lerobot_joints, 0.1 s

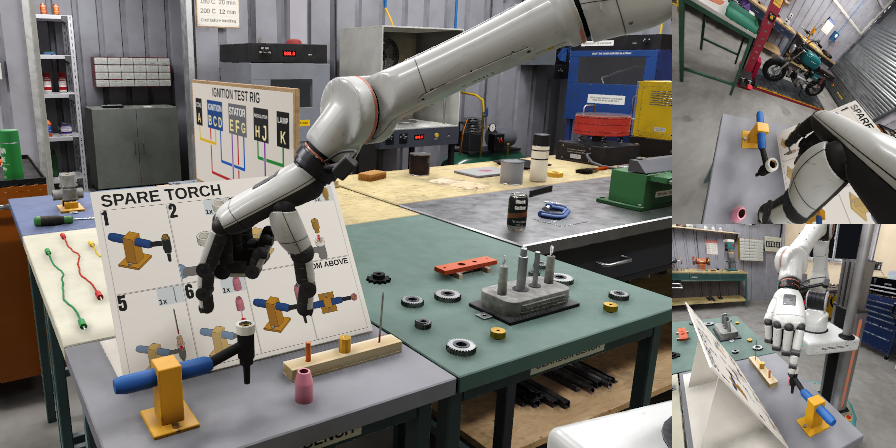R joints -49 9 106 14 35 -45, 408 501 143, 1 1 -100, 37 93 1, 77, tips 22 0 177, 22 134 179, 9 62 105, -14 57 94, -30 55 85. Torso joints 462. Base. Camera -367 674 459, 91 -34 -25, -35 -94 1
{"j1.pos": -49.1, "j2.pos": 9.3, "j3.pos": 106.2, "j4.pos": 13.9, "j5.pos": 35.2, "j6.pos": -44.5, "grip.pos": 56, "thumb_x.pos": 22.0, "thumb_y.pos": -0.2, "thumb_z.pos": 176.5, "index_x.pos": 21.8, "index_y.pos": 133.9, "index_z.pos": 178.5, "middle_x.pos": 8.8, "middle_y.pos": 61.5, "middle_z.pos": 105.4, "ring_x.pos": -13.8, "ring_y.pos": 56.7, "ring_z.pos": 93.9, "little_x.pos": -30.1, "little_y.pos": 55.4, "little_z.pos": 84.6, "t1.pos": 462.4, "forward.pos": 0.0, "left.pos": 0.0, "turn_left.pos": 0.0}

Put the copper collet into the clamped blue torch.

{"j1.pos": -46.9, "j2.pos": 8.8, "j3.pos": 108.3, "j4.pos": 17.7, "j5.pos": 34.7, "j6.pos": -50.1, "grip.pos": 46, "thumb_x.pos": 20.9, "thumb_y.pos": 12.1, "thumb_z.pos": 176.6, "index_x.pos": 20.8, "index_y.pos": 124.1, "index_z.pos": 178.1, "middle_x.pos": 8.8, "middle_y.pos": 61.1, "middle_z.pos": 106.1, "ring_x.pos": -13.8, "ring_y.pos": 56.6, "ring_z.pos": 93.9, "little_x.pos": -30.2, "little_y.pos": 55.4, "little_z.pos": 84.3, "t1.pos": 462.4, "forward.pos": 0.0, "left.pos": -0.1, "turn_left.pos": 0.0}
